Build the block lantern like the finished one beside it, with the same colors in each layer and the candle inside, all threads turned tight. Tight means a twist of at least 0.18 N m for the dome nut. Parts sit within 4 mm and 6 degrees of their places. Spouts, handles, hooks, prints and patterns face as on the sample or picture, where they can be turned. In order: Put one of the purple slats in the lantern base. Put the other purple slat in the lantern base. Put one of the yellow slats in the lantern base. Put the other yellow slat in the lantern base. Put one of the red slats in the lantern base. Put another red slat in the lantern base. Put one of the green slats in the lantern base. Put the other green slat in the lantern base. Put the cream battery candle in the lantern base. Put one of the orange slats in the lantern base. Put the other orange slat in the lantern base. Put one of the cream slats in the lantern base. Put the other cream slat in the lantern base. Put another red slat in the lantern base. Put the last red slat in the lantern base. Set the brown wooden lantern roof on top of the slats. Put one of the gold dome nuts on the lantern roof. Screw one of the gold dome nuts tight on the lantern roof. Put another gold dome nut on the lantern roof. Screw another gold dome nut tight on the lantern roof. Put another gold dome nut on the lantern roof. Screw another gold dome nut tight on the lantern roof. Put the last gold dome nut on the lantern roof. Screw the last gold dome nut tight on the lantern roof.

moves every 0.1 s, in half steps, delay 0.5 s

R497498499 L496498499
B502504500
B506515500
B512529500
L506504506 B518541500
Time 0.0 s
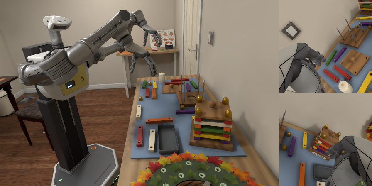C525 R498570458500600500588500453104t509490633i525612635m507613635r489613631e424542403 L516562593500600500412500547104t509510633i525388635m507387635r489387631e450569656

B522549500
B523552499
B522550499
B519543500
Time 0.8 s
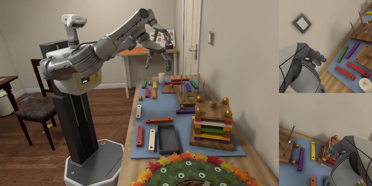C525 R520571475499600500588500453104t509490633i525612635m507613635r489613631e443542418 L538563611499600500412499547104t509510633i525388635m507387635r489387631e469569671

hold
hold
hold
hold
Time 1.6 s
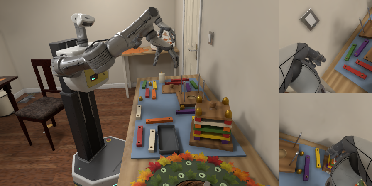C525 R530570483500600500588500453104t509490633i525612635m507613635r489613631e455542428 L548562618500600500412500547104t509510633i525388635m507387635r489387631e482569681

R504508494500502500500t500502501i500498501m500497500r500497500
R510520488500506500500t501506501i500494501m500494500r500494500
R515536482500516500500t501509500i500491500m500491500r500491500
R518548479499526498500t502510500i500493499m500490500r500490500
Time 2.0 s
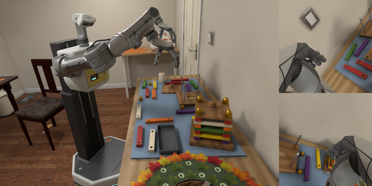C525 R530570483500600500588500453104t509490633i525612635m507613635r489613631e455542428 L548562618500600500412500547104t509510633i525388635m507387635r489387631e482569682

R519556476499532498500t502510500i500495498m500490500r500490500
R518556479500536500500t502510500i500495499m500490500r500490500e519516518
R517556481500538500500t502510500i500493500m500489500r500490500e518504521
R517554481500538500500t502510500i500491500m500489500r500489500e517494524
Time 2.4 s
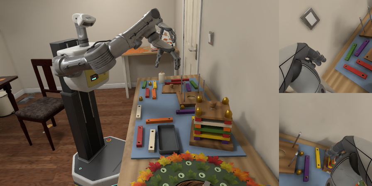C525 R532573481500600500587500450096t509495634i525606637m506608635r489608631e455543428 L548562618500600500412500547104t509510633i525388635m507387635r489387631e482569681

R514550480503538501500t502510500i500490500m500489500r500489500e517498524
R513550483503538501500t502510500i500489500m500489500r500489500e520506527
R513552483503538501500t501509500i500489500m500489500r500490500e524506532
R514550484502536499500t501509500i500489500m500495500r500495500e524510532
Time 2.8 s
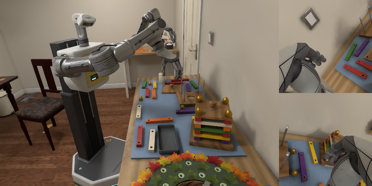C525 R537587476499600500569501428069t512510634i525596635m506593635r489593631e459547432 L548562618500600500412500547104t509510633i525388635m507387635r489387631e482569681

R513550483502536499500t500502500i500495500m500495500r500495500
R511554483503538501500t500502500i500495500e524524532
R511558483503538501500t500499500i500499500m500499500e526522535
R512560485502536499500t500507499i500496499m500499499e526528535
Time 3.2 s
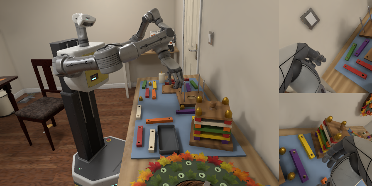C525 R540599473498600503546503411042t514522634i525582635m506578635r489579631e463547437 L548562618500600500412500547104t509510633i525388635m507387635r489387631e482569681

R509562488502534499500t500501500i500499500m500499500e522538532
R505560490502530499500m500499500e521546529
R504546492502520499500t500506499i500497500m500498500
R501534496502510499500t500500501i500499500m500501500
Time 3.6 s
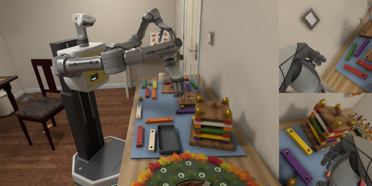C525 R544611469499600505519505402033t514525634i525575635m506574635r489574631e468551443 L548562618500600500412500547104t509510633i525388635m507387635r489387631e482569681

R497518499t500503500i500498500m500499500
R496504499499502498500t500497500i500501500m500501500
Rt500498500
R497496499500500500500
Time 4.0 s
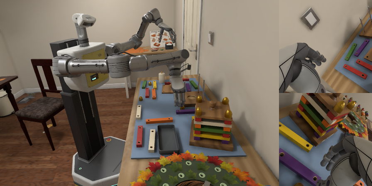C525 R546623467500600506498506400030t515527634i525574635m506573635r489574631e471557447 L548562618500600500412500547104t509510633i525388635m507387635r489387631e482569681

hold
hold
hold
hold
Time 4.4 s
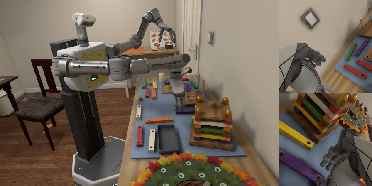C525 R546626467501600507495507400028t515529634i525573635m506573635r489574631e472561448 L548562618500600500412500547104t509510633i525388635m507387635r489387631e482569681

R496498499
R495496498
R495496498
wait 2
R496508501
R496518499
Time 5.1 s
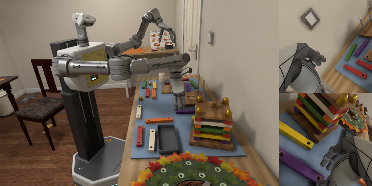C525 R546626467500600507495507400029t515528634i525573635m506573635r489574631e472561448 L548562618500600500412500547104t509510633i525388635m507387635r489387631e482569681

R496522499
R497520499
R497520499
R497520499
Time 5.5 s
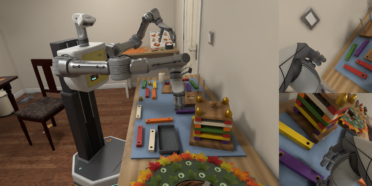C525 R546627467500600507495507400029t515528634i525573635m506573635r489574631e471561448 L548562618500600500412500547104t509510633i525388635m507387635r489387631e482569681

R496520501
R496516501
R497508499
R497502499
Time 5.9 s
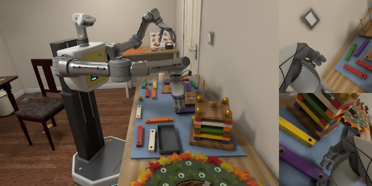C525 R546631467500600507495507400028t515529634i525573635m506573635r489574631e472564448 L548562618500600500412500547104t509510633i525388635m507387635r489387631e482569681

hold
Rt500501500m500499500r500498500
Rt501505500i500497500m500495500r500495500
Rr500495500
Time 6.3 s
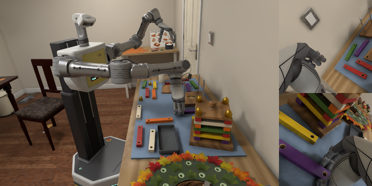C525 R546635467500600507495507400028t515529634i525573635m506573635r489574631e472566449 L548562618500600500412500547104t509510633i525388635m507387635r489387631e482569681

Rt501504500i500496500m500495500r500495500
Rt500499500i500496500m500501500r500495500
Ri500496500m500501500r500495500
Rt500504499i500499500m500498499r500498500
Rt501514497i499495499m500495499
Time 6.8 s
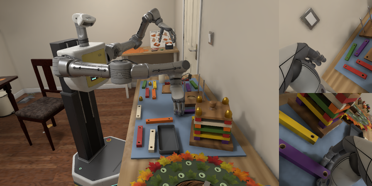C525 R546635467500600507495507400024t515531634i525572635m506570635r489570631e472566449 L548562618500600500412500547104t509510633i525388635m507387635r489387631e482569681

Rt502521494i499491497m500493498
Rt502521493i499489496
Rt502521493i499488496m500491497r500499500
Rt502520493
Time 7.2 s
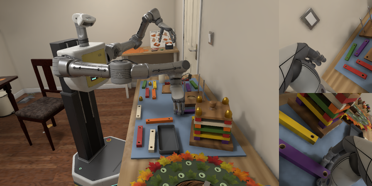C525 R546635467500600507495507400023t515530634i525569636m506570635r489564631e472566449 L548562618500600500412500547104t509510633i525388635m507387635r489387631e482569681

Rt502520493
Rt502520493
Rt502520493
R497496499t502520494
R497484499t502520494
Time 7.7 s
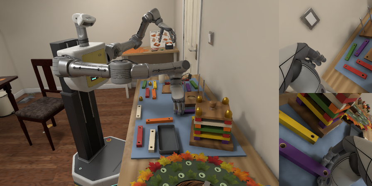C525 R546635467500600507495507400019t516534634i525569635m507569636r489564631e472566449 L548562618500600500412500547104t509510633i525388635m507387635r489387631e482569681

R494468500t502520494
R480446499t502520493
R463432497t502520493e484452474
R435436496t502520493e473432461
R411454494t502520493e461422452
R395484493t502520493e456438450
